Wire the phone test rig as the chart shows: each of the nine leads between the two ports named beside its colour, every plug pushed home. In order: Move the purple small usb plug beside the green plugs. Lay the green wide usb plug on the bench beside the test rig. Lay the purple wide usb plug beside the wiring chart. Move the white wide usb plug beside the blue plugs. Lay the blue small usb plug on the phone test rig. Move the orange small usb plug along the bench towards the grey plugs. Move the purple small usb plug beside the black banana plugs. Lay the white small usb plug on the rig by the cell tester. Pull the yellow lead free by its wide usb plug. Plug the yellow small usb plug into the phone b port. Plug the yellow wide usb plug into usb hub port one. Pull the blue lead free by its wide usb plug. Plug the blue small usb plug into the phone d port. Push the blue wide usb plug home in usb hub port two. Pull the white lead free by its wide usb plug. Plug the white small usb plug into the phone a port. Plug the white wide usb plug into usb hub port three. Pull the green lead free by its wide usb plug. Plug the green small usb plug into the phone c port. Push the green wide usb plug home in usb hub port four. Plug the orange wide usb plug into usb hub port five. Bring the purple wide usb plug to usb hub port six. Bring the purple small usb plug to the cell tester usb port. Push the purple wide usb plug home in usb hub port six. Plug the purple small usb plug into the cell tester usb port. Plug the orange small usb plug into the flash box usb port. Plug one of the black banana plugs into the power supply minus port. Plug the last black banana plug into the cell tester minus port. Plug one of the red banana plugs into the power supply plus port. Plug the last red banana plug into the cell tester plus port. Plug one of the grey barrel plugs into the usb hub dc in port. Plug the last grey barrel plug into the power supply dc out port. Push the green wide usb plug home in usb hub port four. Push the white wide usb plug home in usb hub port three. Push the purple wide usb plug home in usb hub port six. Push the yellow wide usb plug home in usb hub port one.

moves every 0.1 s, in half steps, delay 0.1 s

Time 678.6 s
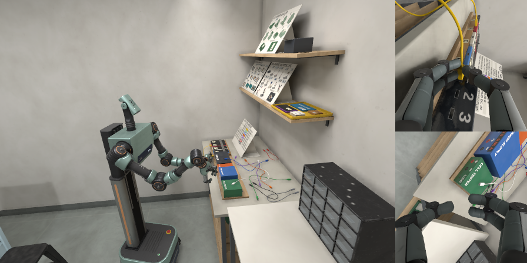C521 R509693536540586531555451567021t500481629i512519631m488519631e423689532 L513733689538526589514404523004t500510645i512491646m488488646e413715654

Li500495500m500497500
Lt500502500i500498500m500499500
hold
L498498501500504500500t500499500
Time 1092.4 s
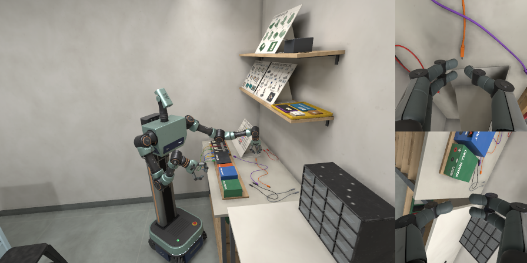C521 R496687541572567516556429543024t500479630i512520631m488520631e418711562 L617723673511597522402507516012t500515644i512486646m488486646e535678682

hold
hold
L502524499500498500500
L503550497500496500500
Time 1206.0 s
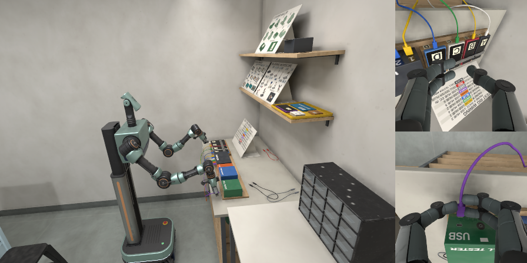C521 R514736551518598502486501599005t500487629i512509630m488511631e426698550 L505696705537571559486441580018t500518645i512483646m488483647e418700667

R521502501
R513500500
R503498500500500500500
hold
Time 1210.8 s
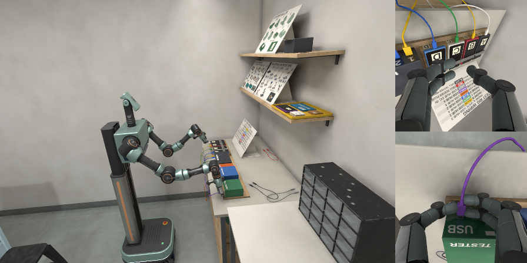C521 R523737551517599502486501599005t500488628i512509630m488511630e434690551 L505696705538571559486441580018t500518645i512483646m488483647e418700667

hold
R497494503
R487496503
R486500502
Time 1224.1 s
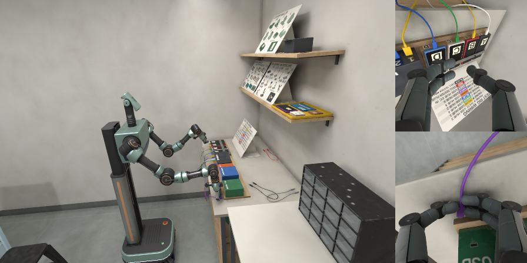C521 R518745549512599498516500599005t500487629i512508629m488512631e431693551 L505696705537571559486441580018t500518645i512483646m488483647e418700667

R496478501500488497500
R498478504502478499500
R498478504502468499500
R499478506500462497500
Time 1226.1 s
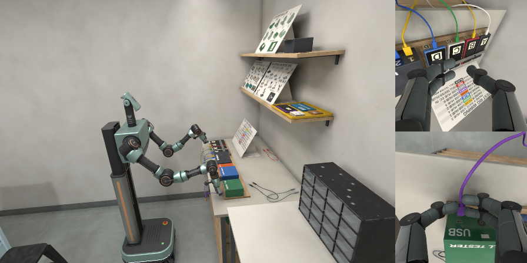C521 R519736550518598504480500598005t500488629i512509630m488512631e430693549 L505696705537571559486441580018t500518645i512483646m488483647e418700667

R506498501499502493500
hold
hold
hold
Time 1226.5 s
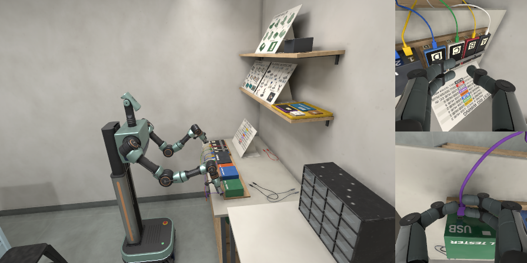C521 R521736550522597503481501598005t500488629i512509630m488512631e430694549 L505696705537571559486441580018t500518645i512483646m488483647e418700667

hold
hold
hold
hold
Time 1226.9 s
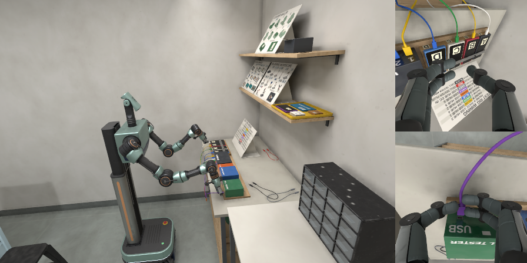C521 R521736550522597503481501598005t500488629i512509630m488512631e430694549 L505696705537571559486441580018t500518645i512483646m488483647e418700667

hold
hold
hold
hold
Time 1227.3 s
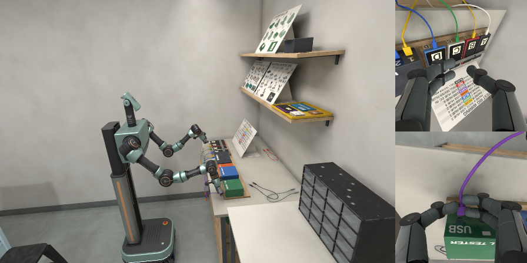C521 R521736550522597503481501598005t500488629i512509630m488512631e430694549 L505696705537571559486441580018t500518645i512483646m488483647e418700667

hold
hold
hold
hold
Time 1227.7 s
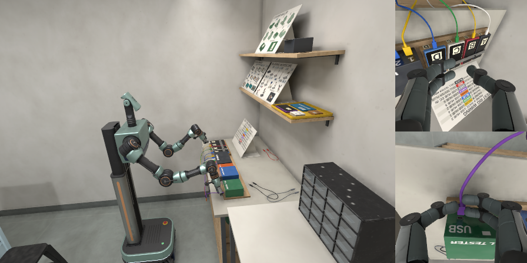C521 R521736550522597503481501598005t500488629i512509630m488512631e430694549 L505696705537571559486441580018t500518645i512483646m488483647e418700667

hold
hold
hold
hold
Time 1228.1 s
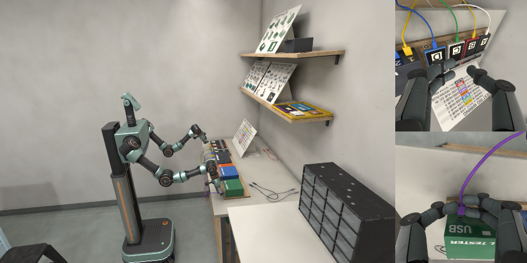C521 R521736550522597503481501598005t500488629i512509630m488512631e430694549 L505696705537571559486441580018t500518645i512483646m488483647e418700667

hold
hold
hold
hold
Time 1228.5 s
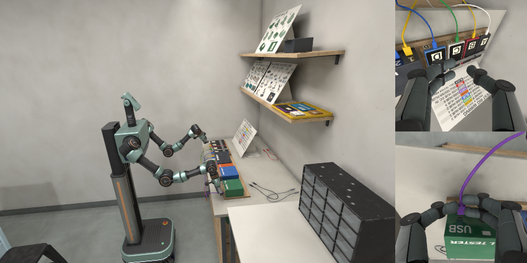C521 R521736550522597503481501598005t500488629i512509630m488512631e430694549 L505696705537571559486441580018t500518645i512483646m488483647e418700667

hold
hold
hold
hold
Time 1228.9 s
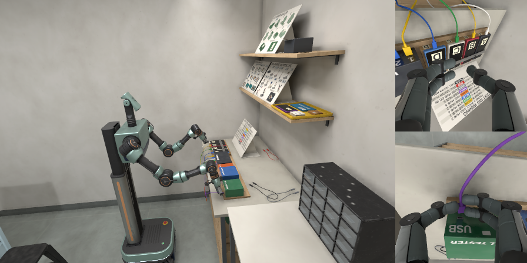C521 R521736550522597503481501598005t500488629i512509630m488512632e430694549 L505696705537571559486441580018t500518645i512483646m488483647e418700667

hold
R498498501502502496500
R498498501504504492500
R500498500
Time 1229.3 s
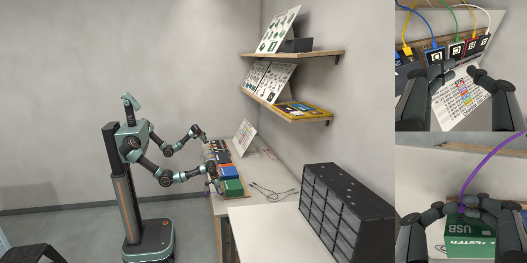C521 R521736551524597504482501598005t500488629i512509630m488512632e429695549 L505696705537571559486441580018t500518645i512483646m488483647e418700667

R502498499500502497500
R506498501
R504498502
R504498502
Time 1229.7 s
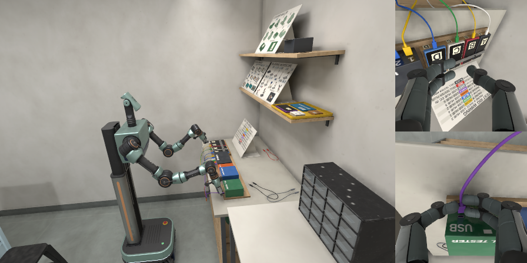C521 R522736550526596504484500599005t500488629i512509630m488512632e428695549 L505696705537571559486441580018t500518645i512483646m488483647e418700667

Rt500509495i500494497m500489495
R506496501t500510494i500493496m500488494
Rt500511493i500492496
R506496501m500487493
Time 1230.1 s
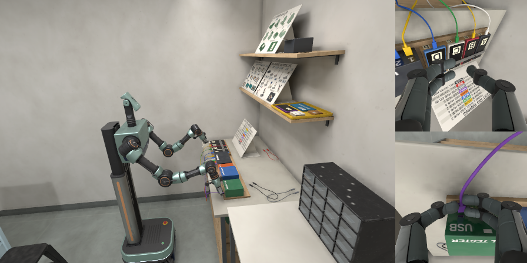C521 R522736550526596504484500599005t500488629i512508630m488512632e429695549 L505696705538571559486441580018t500518645i512483646m488483647e418700667

R506498501
hold
hold
R501498502t500509494i500494497m500489494
R498498501t500508496i500495498m500490495
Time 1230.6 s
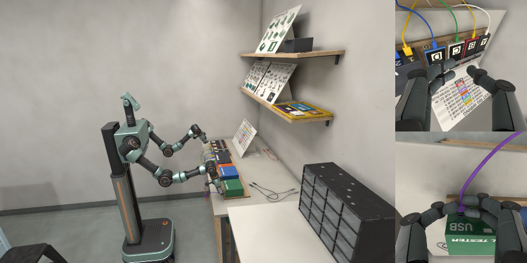C521 R522736550526596504484500599005t500488629i512508629m488512632e429695549 L505696705538571559486441580018t500518645i512483646m488483647e418700667

R493498501i500496498
R489498499t500507496m500491495
R483500498t500506497i500497499m500492496
R482500500t500504498i500498499m500493497
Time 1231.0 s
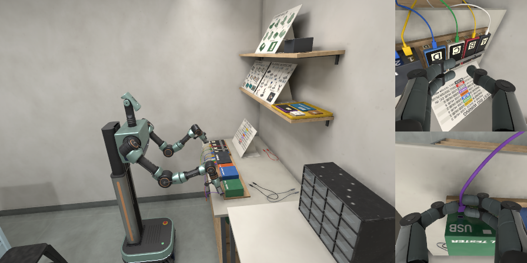C521 R521736550526596504484501599005t500488629i512508630m488512632e428696549 L506696705537571559486441580018t500518645i512483646m488483647e418700667

R487500500
hold
hold
hold
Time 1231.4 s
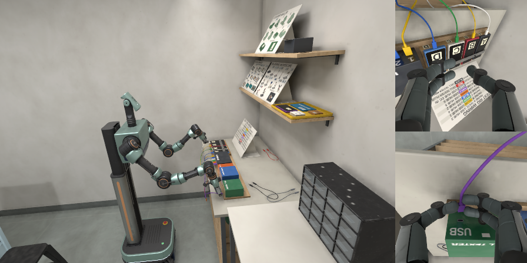C521 R519736550526596504484501599005t500488630i512509630m488511632e426698548 L505696705537571559486441580018t500518645i512483646m488483647e418700667

R496502498501512507500
R493508498502524514500
R493512498501530517500
R495512497501530517500
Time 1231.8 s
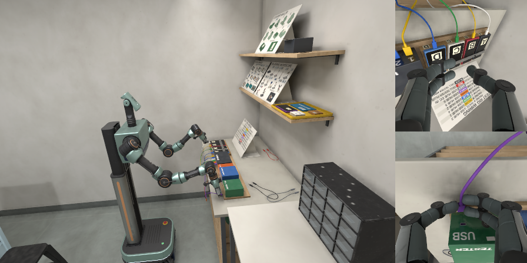C521 R519738550520598502495499600006t500487630i512509630m488511632e428696549 L505696705537571559486441580018t500518645i512483646m488483647e418700667

R493512495500530516500
R493512495500528516500
R492512496500524513500
R493510498501518510500
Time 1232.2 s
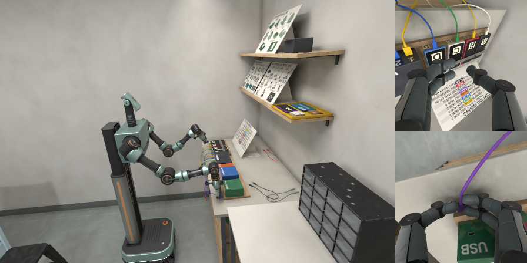C521 R518741549508600499516499599006t500487630i512509630m488511632e432691550 L505696705538571559486441580018t500518645i512483646m488483647e418700667

R496508498499510506500
R497508500
R497510500
R497512500t500505497
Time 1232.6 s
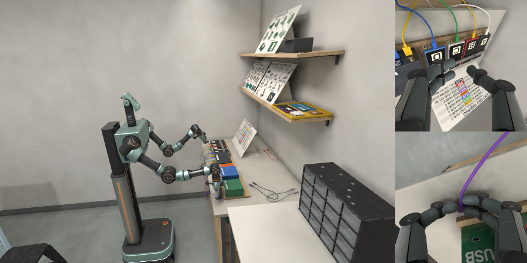C521 R517743549505600499522500598006t500487630i512509630m488511632e434689551 L505696705538571559486441580018t500518645i512483646m488483647e418700667

Rt500506497i500497498m500493497
R500508500
hold
hold
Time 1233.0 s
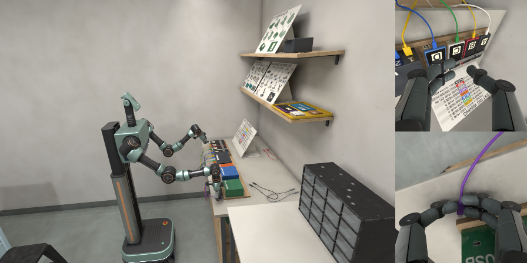C521 R517744549505600499522500598006t500487630i512508629m488511631e434689551 L505696705537571559486441580018t500518645i512483646m488483647e418700667

hold
hold
hold
R497502500t500505497m500495498
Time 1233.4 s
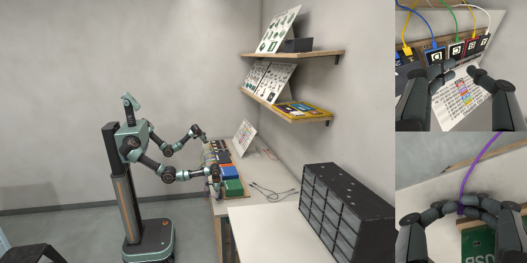C521 R517744549505600499522500598005t500487630i512508629m488511631e434689551 L505696705538571559486441580018t500518645i512483646m488483647e418700667

R497504500t500502499i500499500m500498499
Rt500499500i500501500m500501500
R497506500t500498500i500503500m500502500
Rt500496500i500504500m500504501
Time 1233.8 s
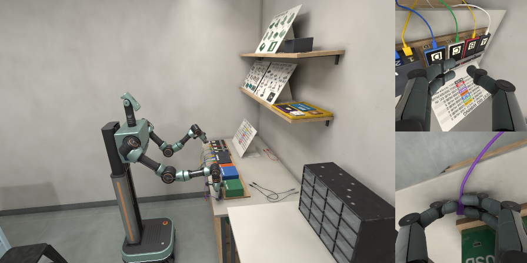C521 R517745548505600499522500598007t500486630i512508629m488511631e434689551 L505696705537571559486441580018t500518645i512483646m488483647e418700667

R498504501t500495500i500505500m500505500
Rt500495500i500506501m500505500
Ri500505501
Rt500496501
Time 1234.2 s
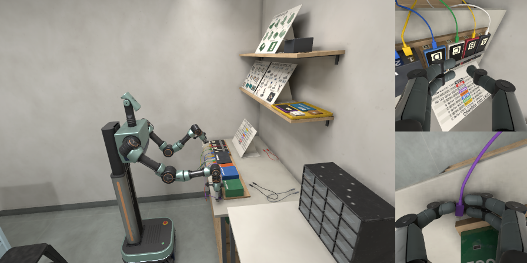C521 R517745549505600499522500598016t500482629i512514630m488516631e434689551 L505696705537571559486441580018t500518645i512483646m488483647e418700667

Ri500503501
Ri500503501
Rt500499501
hold
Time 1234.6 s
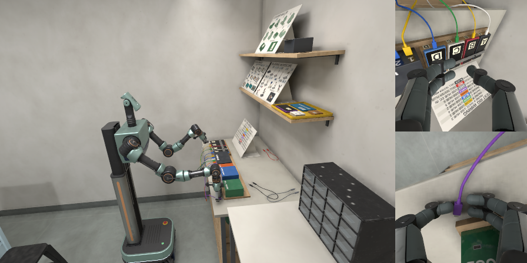C521 R517745549505600499522500598020t500480629i512516630m488517631e434689551 L505696705537571559486441580018t500518645i512483646m488483647e418700667

Ri500503502
Rt500500501
hold
R497500500t500501501
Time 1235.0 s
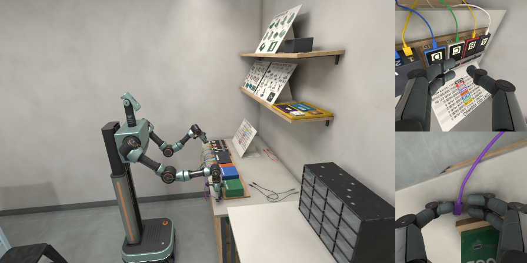C521 R517745549505600499522500598020t500480630i512517630m488517631e434689551 L505696705537571559486441580018t500518645i512483646m488483647e418700667

hold
hold
R497500500
R496498498
